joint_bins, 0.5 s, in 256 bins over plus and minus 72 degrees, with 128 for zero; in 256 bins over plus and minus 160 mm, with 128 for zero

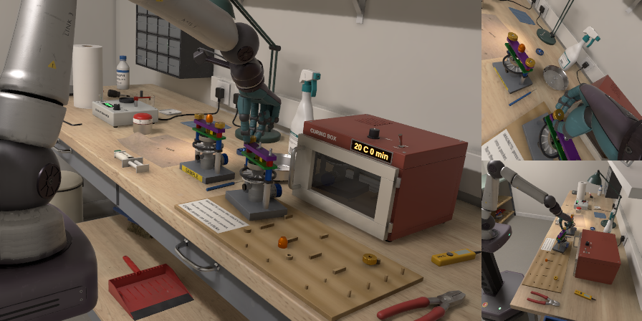R joints -36 24 -32 96 42 33 -45, 586 148 162, 0 0 -100, 91 42 0, 20, tips 15 28 125, 24 63 125, 6 62 126, -10 40 66, -22 39 59. Torso joints 666. Base. Camera -97 -702 456, 58 75 -31, 80 -59 7

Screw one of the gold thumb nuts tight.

128 128 128 128 128 128 128 5 130 144 124 127 123 127 128 123 125 128 128 126 129 128 126 128 128 128 128
